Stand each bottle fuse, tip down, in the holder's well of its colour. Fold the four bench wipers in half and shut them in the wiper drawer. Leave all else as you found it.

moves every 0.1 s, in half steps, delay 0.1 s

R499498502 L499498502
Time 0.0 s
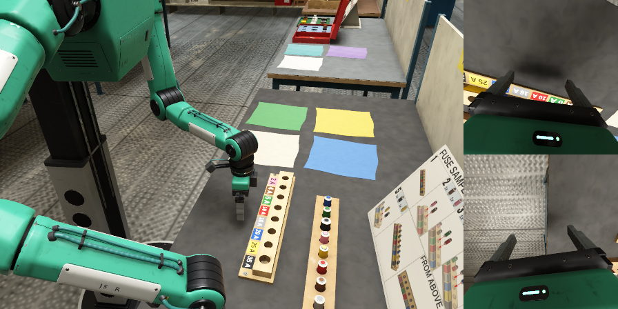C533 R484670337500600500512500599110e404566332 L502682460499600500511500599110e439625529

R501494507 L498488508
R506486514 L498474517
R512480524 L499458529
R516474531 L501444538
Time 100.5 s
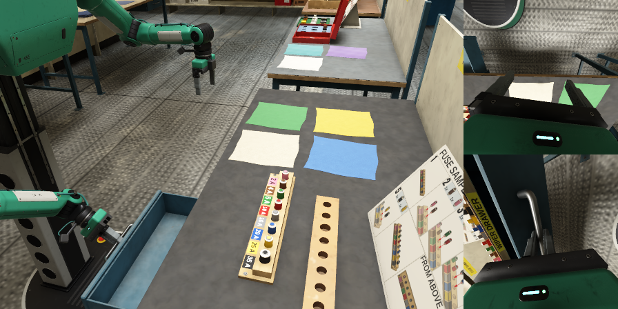C533 R405713450574564479439577517012e334617397 L468637589500600500541500591110e389590638

R467502508
R470502507
R470502507
R470502507
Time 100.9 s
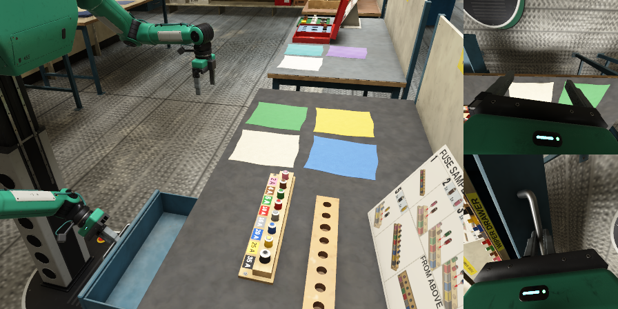C533 R403713450574564479439577517012e333617397 L468637589500600500541500591110e389590638

R470502507
R470502505
R470502507
R470502507
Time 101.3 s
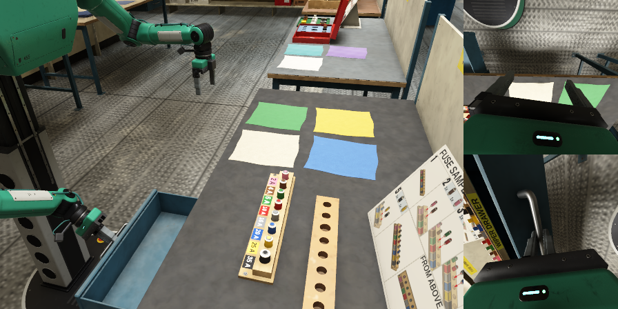C533 R401713451574564479439577517012e331617397 L468637589500600500541500591110e389590638

R470502507
R470502507
R470502507
R470502507
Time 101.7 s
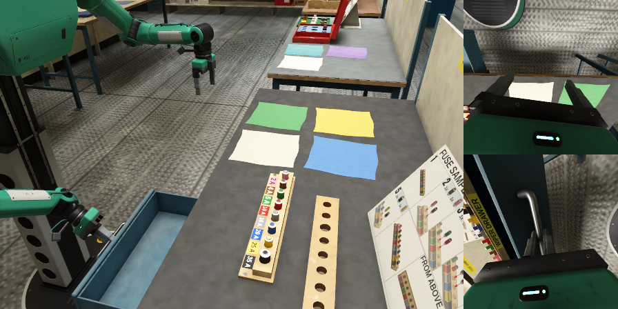C533 R398713452574564479439577517012e330617398 L468637589500600500541500591110e389590638

R470502507
R470502507
R470502507
R470502507
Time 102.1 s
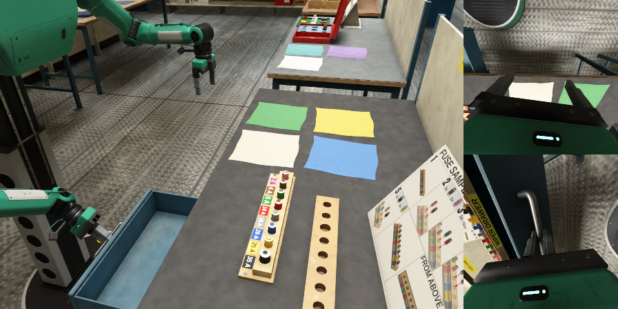C533 R396713452574564479439577517012e329617398 L468637589500600500541500591110e389590638

R468502506
R468502506
R470502507
R470502507
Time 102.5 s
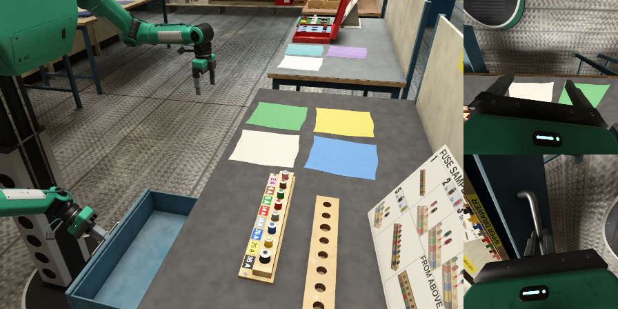C533 R393713453574564479439577517012e327618398 L468637589500600500541500591110e389590638

R470502507e496500500
R470502507
R470502505
R470502507
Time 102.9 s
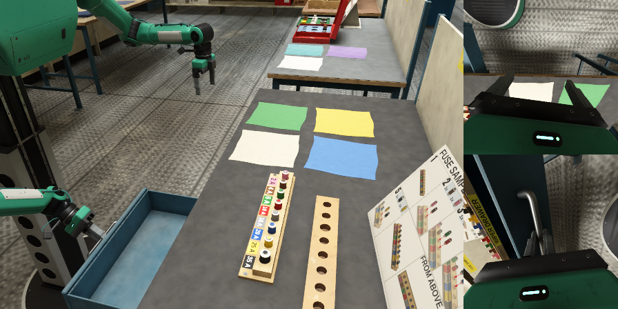C533 R391713454574564479439577517012e327618398 L468637589500600500541500591110e389590638

R470502507
R470502507
R470502507
R470502507
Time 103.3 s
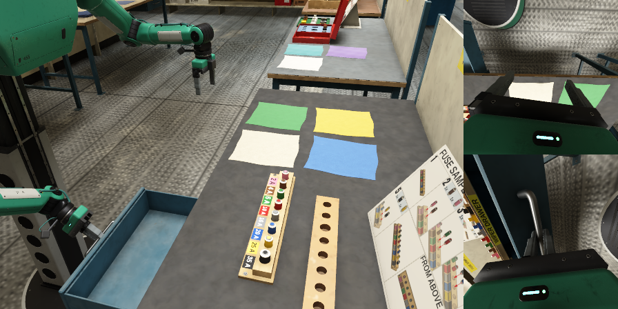C533 R388713454574564479439577517012e326618398 L468637589500600500541500591110e389590638

R470502507
R468502506
R468502506
R470502507
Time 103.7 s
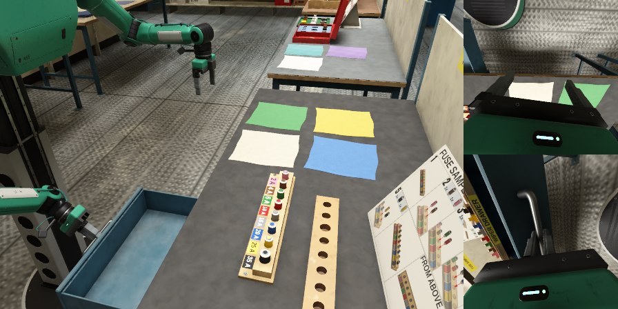C533 R386713455574564479439577517012e324618399 L468637589500600500541500591110e389590638

R470502507
R470502507
R470502507
R470502507
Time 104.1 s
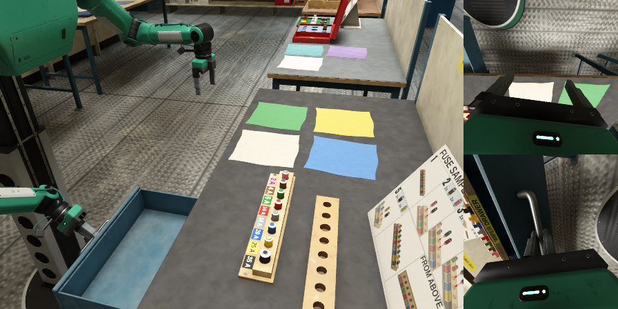C533 R384713456574564479439577517012e323618399 L468637589500600500541500591110e389590638

R470502507
R468502506
R468502506
R470502507
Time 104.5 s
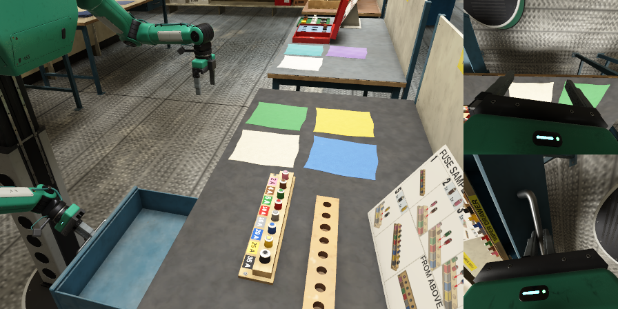C533 R381713456574564479439577517012e322618399 L468637589500600500541500591110e389590638

R470502507
R470502507
R470502507
R470502507
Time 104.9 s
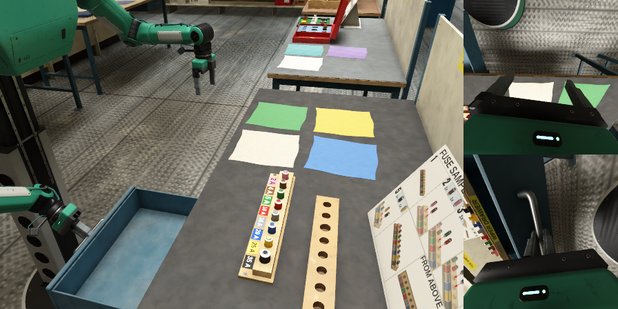C533 R379713457574564479439577517012e320618400 L468637589500600500541500591110e389590638

R470500507
R470500507
R470500507
R470500507
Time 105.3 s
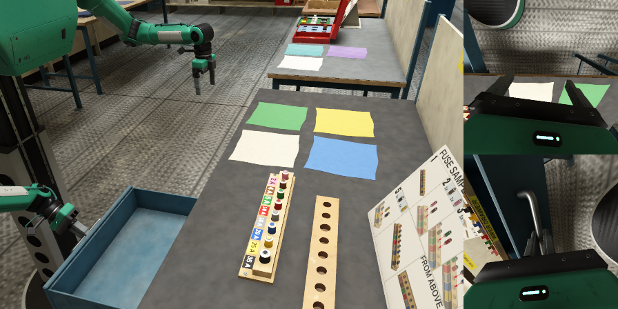C533 R376713458574564479439577517012e319618400 L468637589500600500541500591110e389590638

R470500507
R470500507e497500501
R470500507
R472500506
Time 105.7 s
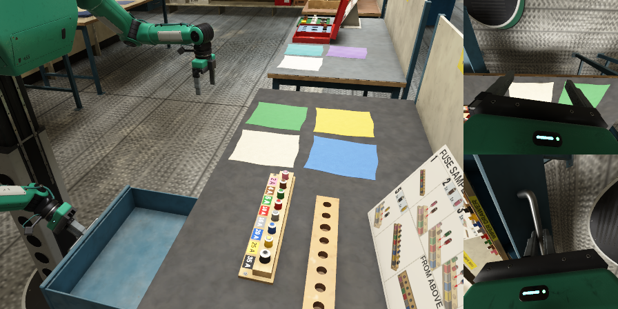C533 R374713458574564479439577517012e319618400 L468637589500600500541500591110e389590638

R470500507
R470500507
R470500507
R470500507
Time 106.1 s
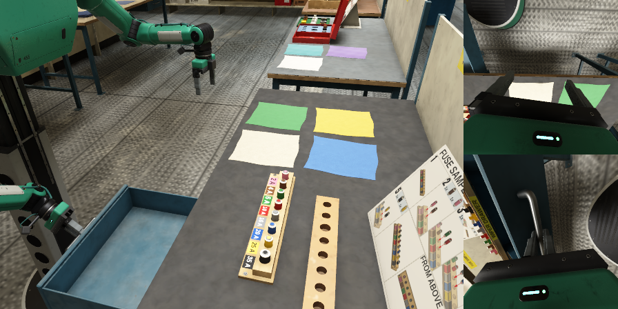C533 R371713459574564479439577517012e318618401 L468637589500600500541500591110e389590638

R470500507
R470500507
R470500507
R470500507
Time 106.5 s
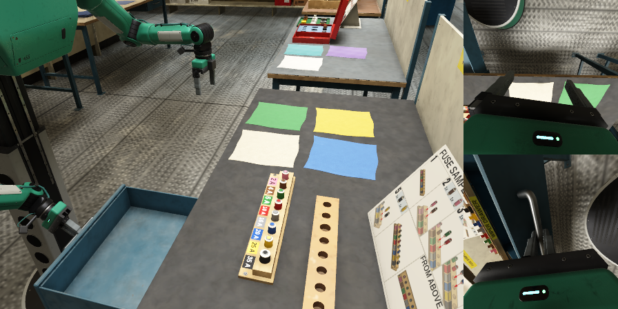C533 R369713460574564479439577517012e317618401 L468637589500600500541500591110e389590638

R470500507
R472500506
hold
hold
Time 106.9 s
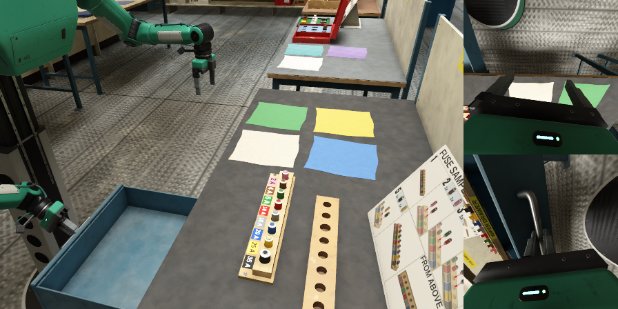C533 R367713460574564479439577517012e316618402 L468637589500600500541500591110e389590638

hold
R498500499500500500500
hold
hold
hold
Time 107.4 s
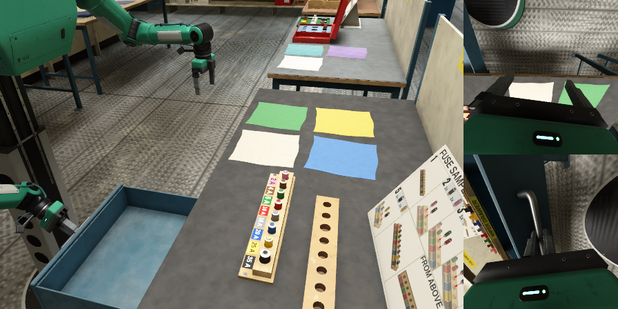C533 R367713460574564479439577516012e316618402 L468637589500600500541500591110e389590638

R498500499
hold
hold
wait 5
R498500499500500500520
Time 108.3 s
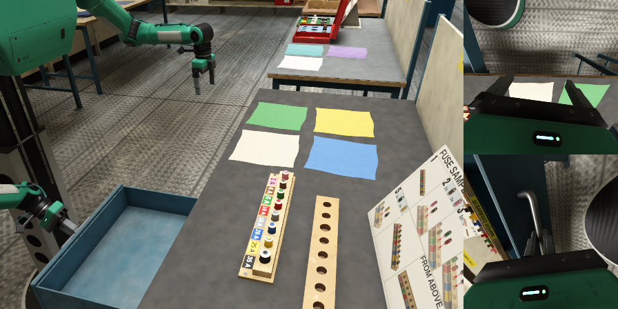C533 R367713460574564479439577516012e316618402 L468637589500600500541500591110e389590638

hold
hold
hold
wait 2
R478488504502502501500
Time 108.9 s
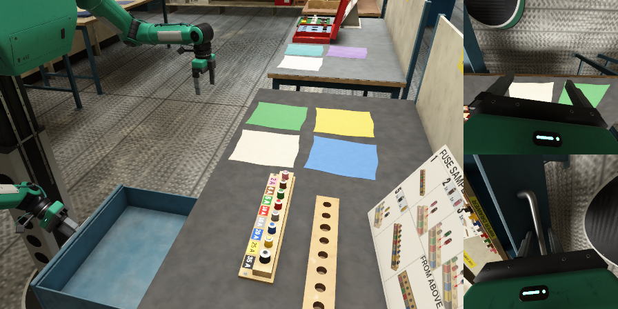C533 R367713460574564479438577516032e316618402 L468637589500600500541500591110e389590638

R459478510
R449468512502500501500
R454458510502500501500
R471446508502500505500
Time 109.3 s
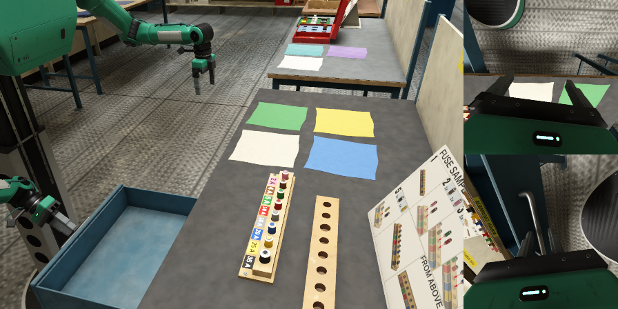C533 R358706463573565480438576518032e310615400 L468637589500600500541500591110e389590638

R489436503503500511500
R505430498504500513500e500476457
R515428497504500513500e507478456
R521426495503500515500e507478461
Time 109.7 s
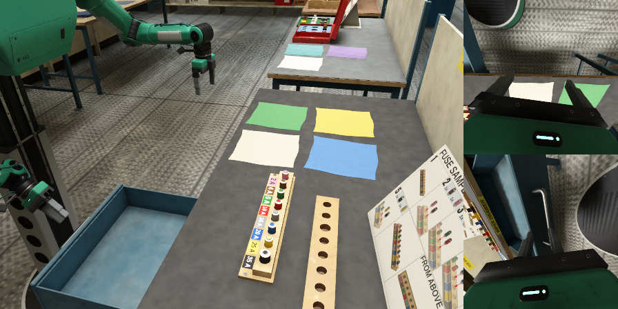C533 R358692463567572482431569520032e309610391 L468637589500600500541500591110e389590638

R520426497505500516500e507478465
R522430496506500514500e509482469
R526434493504500513500e514486473
R535442493503500515500e522490480
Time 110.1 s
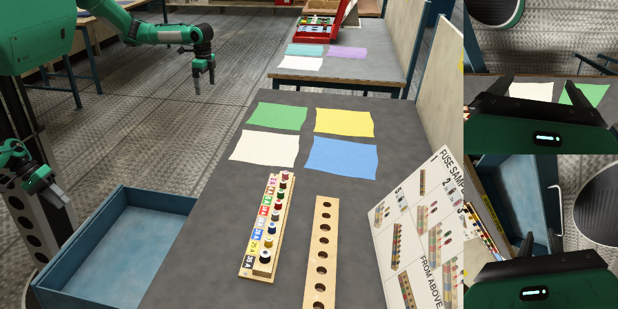C533 R363676462558580484423560522032e311606384 L468637589500600500541500591110e389590638

R544450493503500515504e529494483
R554462492505500516500e537500485
R560470488505500516500e543502486
R566474489506500514500e548502489
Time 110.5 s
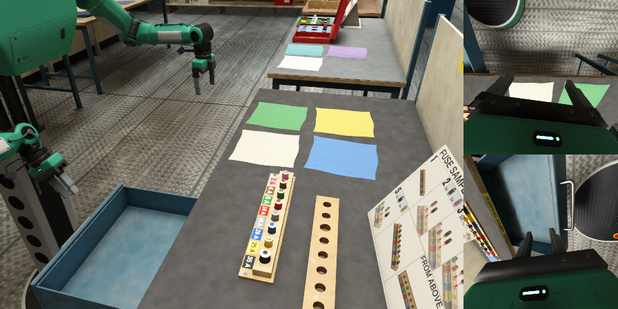C533 R375668461547587487416549524036e319606381 L468637589500600500541500591110e389590638

R569476488504500513505e553502493
R569478488503500515500
R569478488505500516500
R571476489505500516500
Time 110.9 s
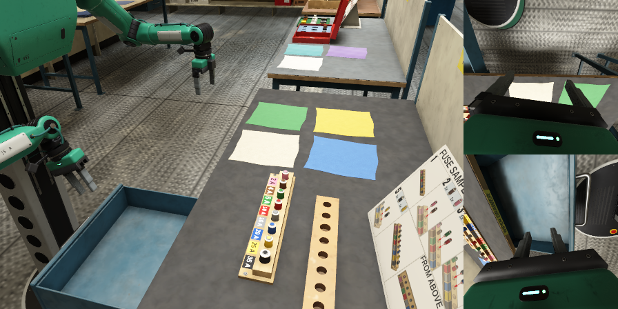C533 R390663458537592490411538526041e330606380 L468637589500600500541500591110e389590638

R570476486505500516505
R569478488505500516500
R570478486503500515500
R569478488503500515500
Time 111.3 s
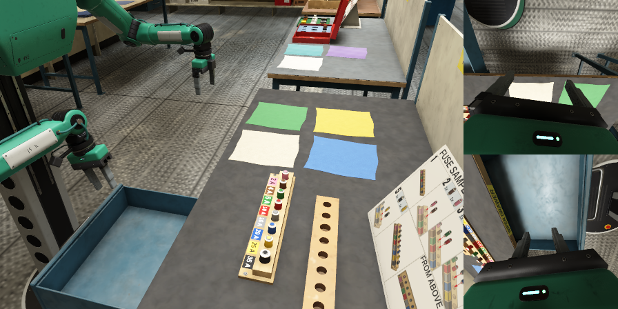C533 R406658456525597493407526527046e343606381 L468637589500600500541500591110e389590638

R569476488505500516505
R569476488505500516500
R570476486505498516500
R570476486505500516500
